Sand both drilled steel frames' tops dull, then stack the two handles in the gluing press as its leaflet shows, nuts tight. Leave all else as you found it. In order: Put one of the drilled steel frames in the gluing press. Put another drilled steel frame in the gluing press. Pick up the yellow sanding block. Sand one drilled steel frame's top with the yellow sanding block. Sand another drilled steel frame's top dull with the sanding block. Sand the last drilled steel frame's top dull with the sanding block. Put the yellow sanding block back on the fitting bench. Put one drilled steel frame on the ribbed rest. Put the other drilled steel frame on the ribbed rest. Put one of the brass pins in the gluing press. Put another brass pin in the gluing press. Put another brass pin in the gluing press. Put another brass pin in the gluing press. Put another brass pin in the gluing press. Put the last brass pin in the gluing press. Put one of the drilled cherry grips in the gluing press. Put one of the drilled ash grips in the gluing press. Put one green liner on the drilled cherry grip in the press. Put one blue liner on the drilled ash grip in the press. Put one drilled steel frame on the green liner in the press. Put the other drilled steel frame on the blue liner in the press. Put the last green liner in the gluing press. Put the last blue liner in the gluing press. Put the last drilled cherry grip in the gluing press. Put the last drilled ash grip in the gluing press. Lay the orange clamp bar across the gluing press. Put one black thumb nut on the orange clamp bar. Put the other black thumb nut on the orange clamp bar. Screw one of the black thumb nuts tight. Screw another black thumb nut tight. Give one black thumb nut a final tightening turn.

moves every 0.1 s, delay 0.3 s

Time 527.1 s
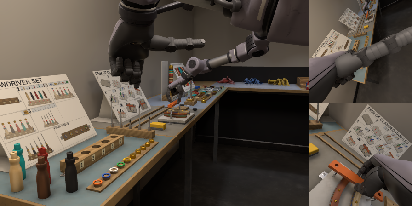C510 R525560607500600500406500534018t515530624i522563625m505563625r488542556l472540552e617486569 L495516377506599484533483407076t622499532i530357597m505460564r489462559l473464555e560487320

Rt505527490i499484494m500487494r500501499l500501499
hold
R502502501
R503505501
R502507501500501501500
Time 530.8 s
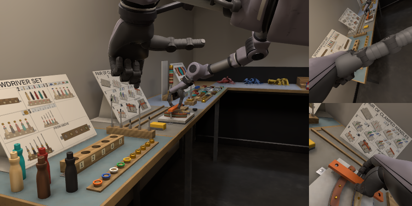C510 R527565608499600500407499536018t515530624i522563625m505563625r488543555l472541551e616490567 L495516377506598484533483407076t622499532i530357597m505460564r489462559l473464555e560487320

R500509500
R500505500
hold
hold
R500502500t502514496i499492498m500494498
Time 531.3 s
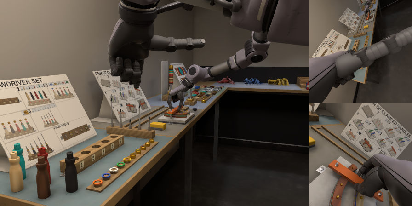C510 R527569608499600500407499536018t515529624i522562625m505563624r488543555l472541551e615493565 L495516377506598484533483407076t622499532i530357597m505460564r489462559l473464555e560487320

Rt501500500i500499500m500499500
Rt500499500i500501500m500501500
Ri500501500
Ri500501500m500501500
Rt500500499i500501500m500501500
Rt500496500i501505500m500505500r500500501
Rt500492500i501509500m500510500r500498505l500498504
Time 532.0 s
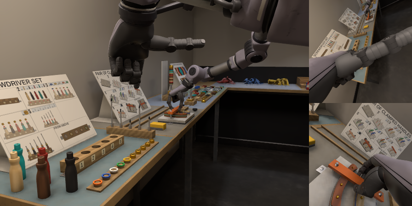C510 R526569608499600500407499536022t515527624i522564626m505564625r488543555l472541551e615493565 L495516377506599484533483407076t622499532i530357597m505460564r489462559l473464555e560487320

Rt500491500i501510500m500510500r500499505l500499504
Rt500494500r500499505l500499504
Rt500498500r500499505l500499505
Rr500499505
R501491500r500499504l500499503
R501475499l500499502
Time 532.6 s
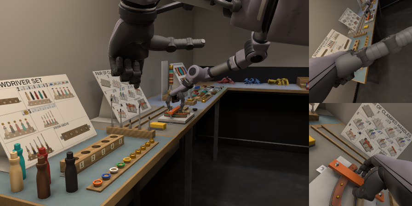C510 R527569608499600500407499536042t515518624i523575626m505575625r488542561l473539555e615493565 L495516377506599484533483407076t622499532i530357597m505460564r489462559l473464555e560487320

R501468497500496500500
R501473493500489500500
R501484489500484500500
R501490488500481500500
R502493488499482500500
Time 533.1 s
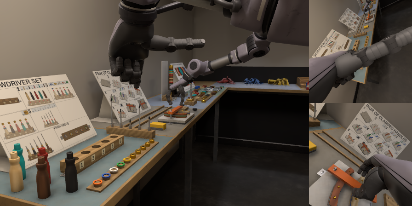C510 R527560607499600500405499533042t515518624i523575626m505576625r489540566l473537560e618487568 L495516377506599484533483407076t622499532i530357597m505460564r489462559l473464555e560487320

R502495490499486500500
R501497493500490500500
hold
hold
hold
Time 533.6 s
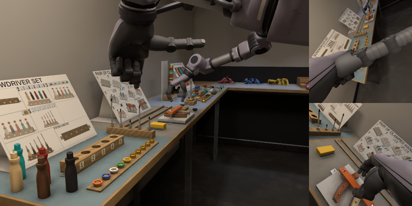C510 R528555601499600500400499504042t515518624i523575626m505576625r489540566l473537560e620484570 L495516377506599484533483407076t622499532i530357597m505460564r489462559l473464555e560487320

B500499500
B504495495
B512486487
B521476476
B528466467
B534458460
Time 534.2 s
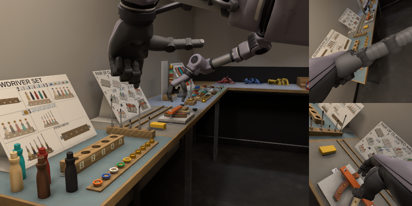C510 R529556603499600500400499503042t515518624i523575626m505576625r489540566l473537560e620484571 L494516379506598484532483407076t622499532i530357597m505460564r489462559l473464555e559487320

B538453456
B541449451
B541448450
B541448450
B538452454
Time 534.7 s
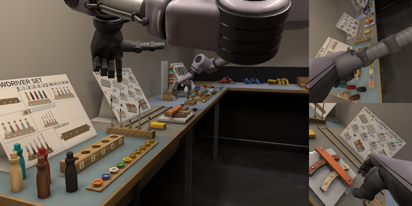C510 R539555635499600500401499516042t515518624i523575626m505576625r489540566l473537560e625484589 L475516417504599483519483403076t622499532i530357597m505460564r489462559l473464555e534487347

B534458459
B528466467
B522473474
B514484484
B505494493
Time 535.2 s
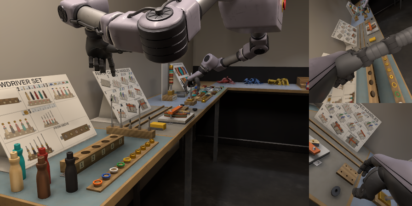C510 R558555671499600500405499532042t515518624i523575626m505576625r489540566l473537560e636484612 L460516467501598483503482402076t622499532i530357597m505460564r489462559l473464555e506487390

R500501498
hold
hold
hold
hold
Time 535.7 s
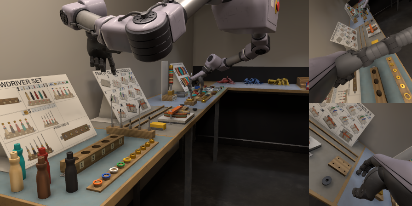C510 R564555679499600500407499536042t515518624i523575626m505576625r489540566l473537560e640484619 L457516480500598483499483402076t622499532i530357597m505460564r489462559l473464555e498487404

R499500497500496500500
R499500494500491500500
R498500491500486500500
R498500489500483500500
R497500488500482500500
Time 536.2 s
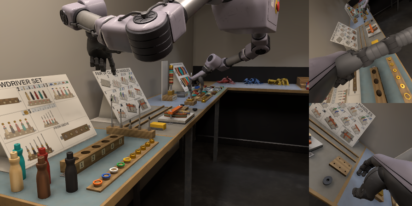C510 R564555679499600500405499532042t515518624i523575626m505576625r489540566l473537560e640484619 L457516480500599483499483402076t622499532i530357597m505460564r489462559l473464555e498487404

R498500488500482500500
R497500488500482500500
R498500488500482500500
R498500488499482499500
R498500488499482499500
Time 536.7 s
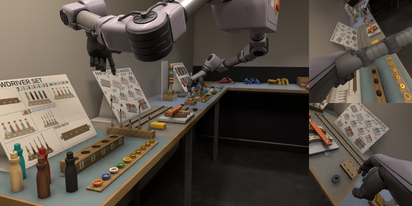C510 R563555673499600501400499502042t515518624i523575626m505576625r489540566l473537560e638486619 L457516480500598483499483402076t622499532i530357597m505460564r489462559l473464555e498487404

R497500488500482500500
R497500488500482500500
R497501488500482500500
R498501489500482499500
R499502490500481499500
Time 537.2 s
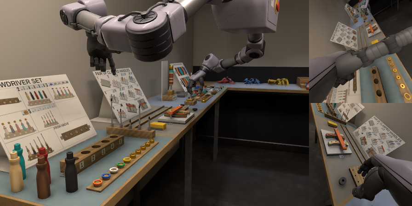C510 R562555667499600500405499470042t515518624i523575626m505576625r489540566l473537560e634489619 L457516480500598483499483402076t622499532i530357597m505460564r489462559l473464555e498487404

R498504491499482500500
R498510491499486500500
R498516491500491499500
R499523495500496499500
R500530498
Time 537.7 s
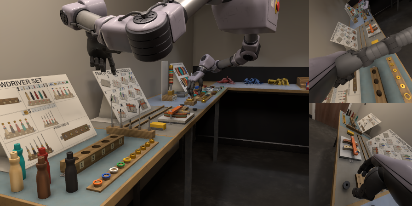C510 R561557662499600500419499442042t515518624i523575626m505576625r489540566l473537560e627492619 L457516480500598483499483402076t622499532i530357597m505460564r489462559l473464555e498487404

R500531500
R500527500
R500515500
R500505500
hold
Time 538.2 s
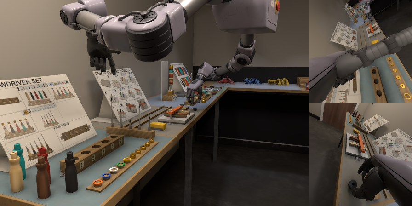C510 R560570660500600499422500437042t515518624i523575626m505576625r489540566l473537560e619498617 L457516480500598483499483402076t622499532i530357597m505460564r489462559l473464555e498487404

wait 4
R499500499
hold
hold
hold
R500509500
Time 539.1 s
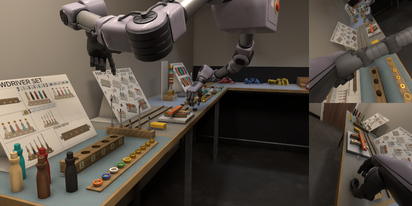C510 R560572660500600500422500437042t515518624i523575626m505576625r489540566l473537560e617499617 L457516480500599483499483402076t622499532i530357597m505460564r489462559l473464555e498487404

R500517499
R500518499
R500513500
R500507501
R500503500
